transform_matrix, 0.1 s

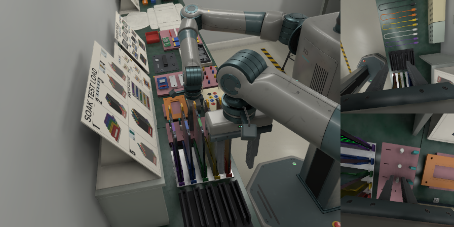R 543 -159 43, 8 -1 -100, -6 -100 0, 26. L 542 325 355, 0 0 -100, 100 -6 0, 60. Camera 720 712 893, -8 -75 -65, -97 20 -11
right matrix: 0.995 -0.061 0.085 0.543 -0.060 -0.998 -0.007 -0.159 0.085 0.002 -0.996 0.043; gripper: 0.026
left matrix: 0.056 0.998 -0.001 0.542 0.998 -0.056 -0.001 0.325 -0.001 -0.001 -1.000 0.355; gripper: 0.060

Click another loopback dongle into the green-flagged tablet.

right matrix: 0.995 -0.061 0.085 0.543 -0.060 -0.998 -0.008 -0.160 0.085 0.002 -0.996 0.043; gripper: 0.000
left matrix: 0.056 0.998 -0.001 0.542 0.998 -0.056 -0.002 0.325 -0.002 -0.001 -1.000 0.355
